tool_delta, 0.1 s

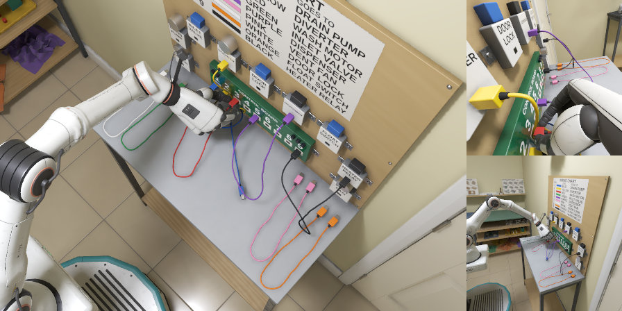R -24 1246 680, 51 69 51, 59 15 -79, 4, tips 19 48 176, 23 84 178, 9 63 96, -14 57 86, -30 57 77. Base. Camera 1368, -1 92 38, 100 1 0

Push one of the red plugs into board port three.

R502500497500500500513t503491501i498508500m499499505r500500507l500499504 B500500500
